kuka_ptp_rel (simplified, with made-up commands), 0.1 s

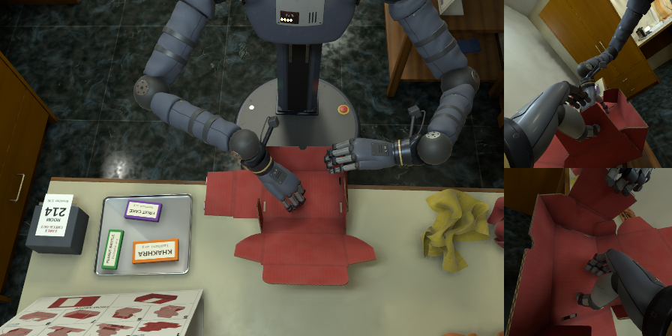R joints 60 31 -68 99 66 -61 -1, 527 -19 17, 1 0 -100, 48 88 0, 51, tips 15 14 124, 21 78 125, 4 80 125, -12 80 122, -28 82 109. L joints 37 40 -25 99 113 -72 -56, 490 112 142, 2 -58 -81, -3 81 -58, 50, tips 15 -14 125, 21 -79 125, 4 -79 125, -12 -80 122, -28 -82 109. Torso joints 614. Base. Camera 1015 6 1218, -42 -9 -90, -7 100 -7

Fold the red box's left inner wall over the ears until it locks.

R: GRIP(35.6)
L: PTP_REL {A1 0.43, A2 -1.39, A3 -1.47, A4 0.24, A5 -2.03, A6 1.03, A7 0.81}
L: GRIP(48.2)
